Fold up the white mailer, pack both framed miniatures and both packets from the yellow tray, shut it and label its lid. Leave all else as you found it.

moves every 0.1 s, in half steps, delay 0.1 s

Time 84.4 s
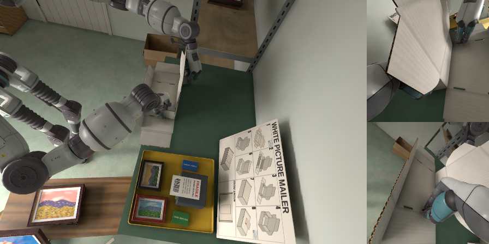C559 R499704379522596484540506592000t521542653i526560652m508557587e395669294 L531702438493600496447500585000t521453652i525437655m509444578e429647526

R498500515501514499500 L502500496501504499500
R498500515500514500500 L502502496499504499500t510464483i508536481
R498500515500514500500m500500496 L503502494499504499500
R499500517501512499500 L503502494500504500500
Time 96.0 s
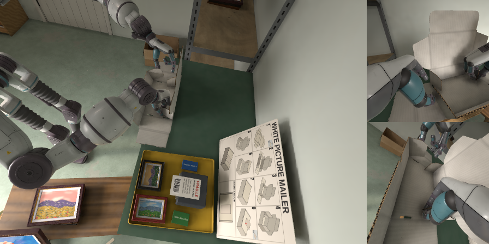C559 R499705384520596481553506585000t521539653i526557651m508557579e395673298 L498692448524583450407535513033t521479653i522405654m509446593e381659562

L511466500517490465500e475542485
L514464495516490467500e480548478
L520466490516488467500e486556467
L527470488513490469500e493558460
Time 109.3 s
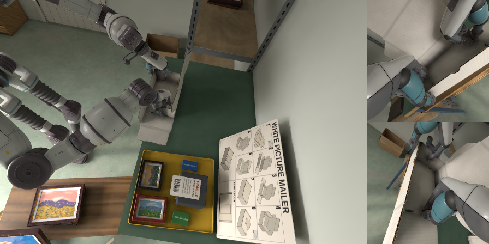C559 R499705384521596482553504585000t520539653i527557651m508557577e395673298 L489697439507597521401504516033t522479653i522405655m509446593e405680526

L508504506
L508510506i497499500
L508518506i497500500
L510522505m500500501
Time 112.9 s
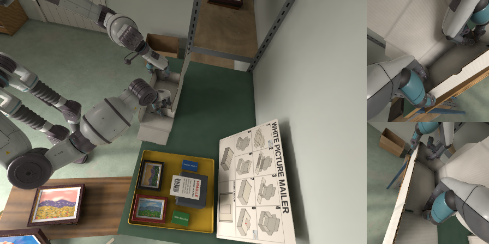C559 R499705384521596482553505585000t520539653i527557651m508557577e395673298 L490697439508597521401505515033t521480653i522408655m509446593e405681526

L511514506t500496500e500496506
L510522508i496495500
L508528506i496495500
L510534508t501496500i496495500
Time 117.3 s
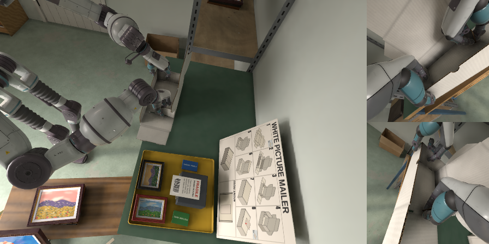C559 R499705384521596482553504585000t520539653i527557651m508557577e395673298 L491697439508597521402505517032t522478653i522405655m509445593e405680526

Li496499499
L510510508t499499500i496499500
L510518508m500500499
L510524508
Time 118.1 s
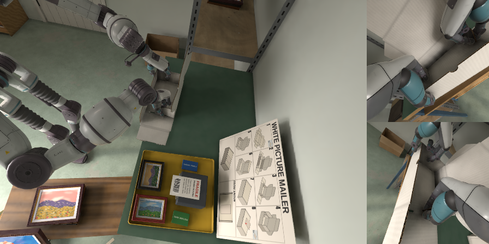C559 R499705384521596482553505585000t520539653i526557651m508558577e395672298 L491699438511597522402507516032t520479653i521406655m509445593e404680526

Lm499500501
hold
Li496497499m499501501
Lt502498500
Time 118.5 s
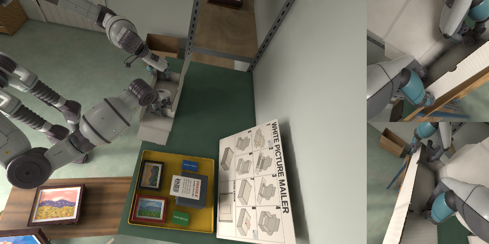C559 R499705384521596482553504585000t520539653i526557651m508558577e395672298 L491699438513597522402509516033t520479653i521406655m508445593e403681526

Li497499499
Li500501500
L511526512i500502500
L511514515495498510500m501500501
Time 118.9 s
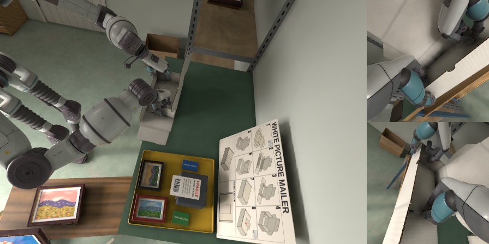C559 R499705384521596482553504585000t520539653i526557651m508558577e395673298 L491700438513596523402509517034t521479653i521404654m508446593e404681526

L512504516
L513494518494496508500t501497500
L513490518488494508500m501500500
L512492513481496506500t500498500e489492521
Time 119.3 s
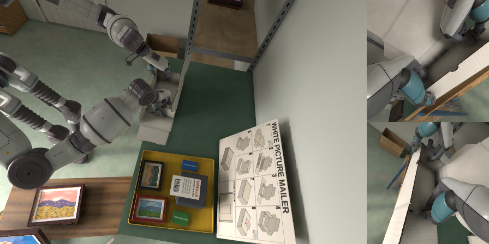C559 R499705384521596482553505585000t520539653i527557651m508558577e396673298 L491698439510597521402506517033t523479653i523405655m509446593e404680526

L511496512484498504500t499498500e489494521
Li497500500e494496511
L510504508499496501500
Li496501500
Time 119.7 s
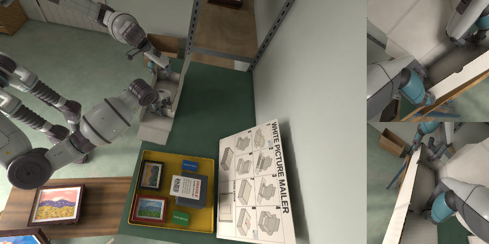C559 R499705384521596482553504585000t520539653i527557651m508557577e395673298 L491697440507599512402505517032t522478653i524405655m509446593e403680529

Lt499498500
L510512508t499498500i496500500
L510520508i496500499
L510526508i496500499
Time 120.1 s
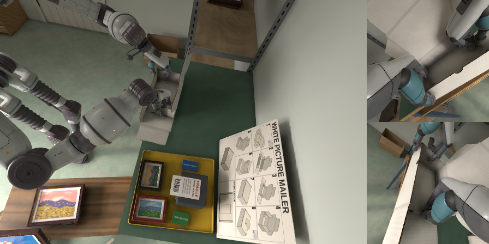C559 R499705384521596482553504585000t520539653i527557651m508558577e395673298 L492697439507599512402505517032t521479654i523406655m509446593e403680529

L508532509i496500499
L508540509t500498499m499499500
L508546509t500497499i496499500
L508546509m499500502
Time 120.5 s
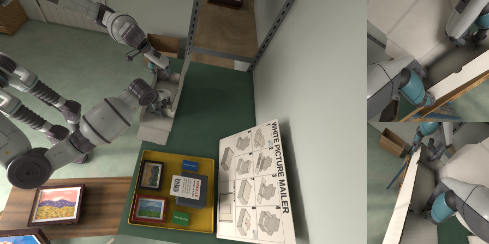C559 R499705384521596482553505585000t520539653i526557651m508558577e396673298 L492698439509599512402507517033t521480653i522407654m509445591e401680529

L508546509
Li495497500m500500503
hold
Lt501495500m500500504
L509550510i495496500
L509554510m499501504
L509560510m499501505
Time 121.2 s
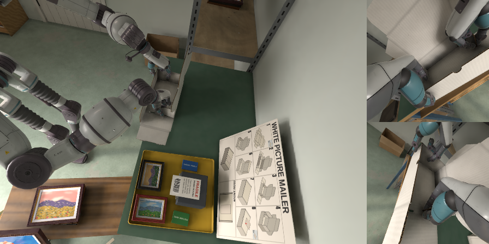C559 R499705384521596482553504585000t520539653i526557651m508558577e396673298 L492698439511599512402509517033t520480653i522407654m509445591e401681530

L509564510i495495500
Lt501494500m499501506
L509564510t502494500i495494500
Li495493500
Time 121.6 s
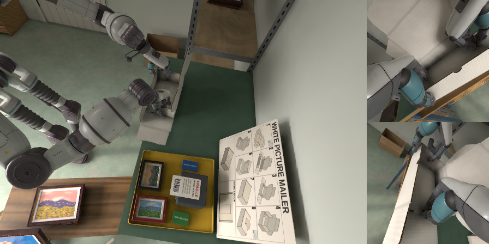C559 R499705384521596482553504585000t520539653i526557651m508558577e395673298 L492698439512599511402510517033t521480653i522408654m508446591e400681530

Lt502493500m500501507
Li495492500
L508558509m500501508
L510552508i495491500
L508544506t502493499
L507538505t502492499
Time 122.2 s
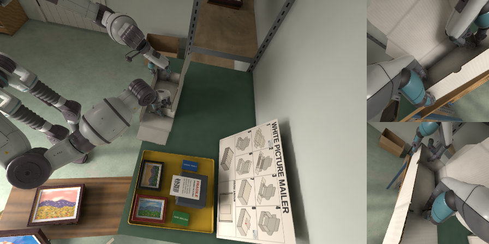C559 R499705384521596482553504585000t520539653i526557651m508558577e395673298 L492698439511599512402509518032t521480654i522407655m509447591e401681529

L508530503i494491499
L507524502m499500507
R499556490 L510522502
R498550491 L510522502
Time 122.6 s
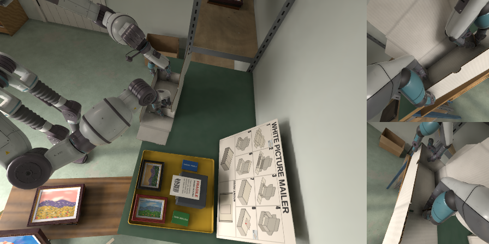C559 R499705384521596482553504585000t520539653i526557651m508558577e395673298 L491698439508599513402506517032t522478653i521404654m508447593e402681529

R498544491 Li495495500
R499536493503500503500 Lt501495499m500499505
R499530493 Li495496500
R497524494
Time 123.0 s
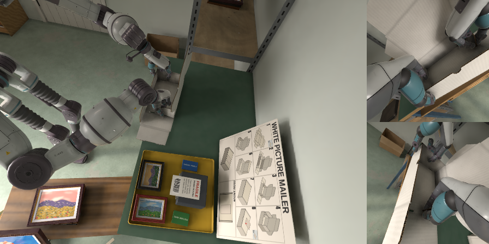C559 R499705384521596482553505585000t520539653i526558651m508558577e395673298 L492698439508599513402506517033t521478653i521402655m508447594e402681528

R499518496503500500500 Li496497500
R500510497 Li496498500m500498504
R499504499 Lt502495500i496499499
R500498500
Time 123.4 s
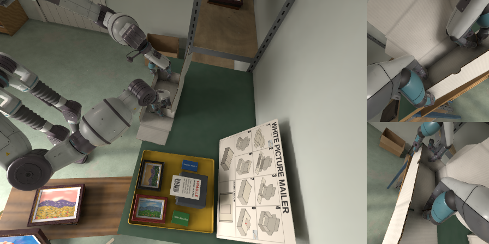C559 R498705383521596482553505585000t520539653i527557651m508558578e395673297 L492698439508599513402506516033t521478653i521402655m509447594e402681528

R501496501 Li496501499m500498503
hold
Lt502497500i499503500m500499501
Li500504500
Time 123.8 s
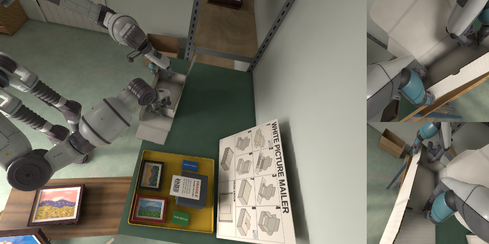C559 R499703384521596482553504585000t520541653i526558652m508556578e395672297 L493698439508599514401506516033t521477653i521401655m509445595e402681528

Ri501495498 Lt502498500
Li500502500m499500500
R501510501 Lt502499500
R501514501
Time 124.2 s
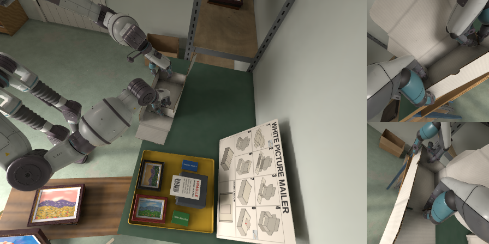C559 R499703384521596482553504585000t520541653i527558652m508556578e395672297 L493698439508599514401506516032t522477653i521405655m508445594e402681528

R501514501 L499520501t501499500m500501500
Lt500499500
Lt500500499
hold
Lm500502500
L499514501500502503500
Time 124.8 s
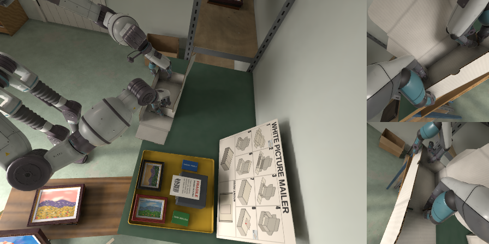C559 R498704384521596482553504585000t520541653i527558652m509556577e395672297 L493698439509599513401506516033t522478653i521405655m508445593e402681528

L500504503501506504500t499500501
L501496499498512507500m501501499
L499494490494520514500
L496498484488524519500m500499499
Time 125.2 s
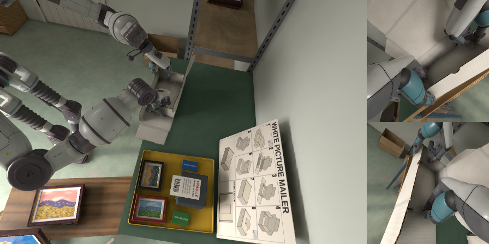C559 R499704384521596482553504585000t520541653i527558652m509556577e395673297 L493697439507599513402504522032t522478653i521405655m509447593e403680529

Rt503513497 L496502487486526523500e509480510
L496506493488526525500
L497508497487526528500t500501500
L499512499487524528500
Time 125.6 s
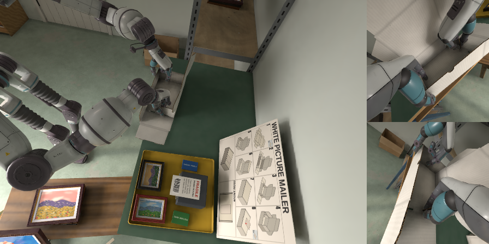C559 R499704384521596482553504585000t520541653i527558652m509556577e395672297 L491697436492600505409491539032t522478654i521405655m508446592e405676531

L500510500487524528500
R501510499 L499510499487524528500
L500512497487524528500
L500516497488522525500
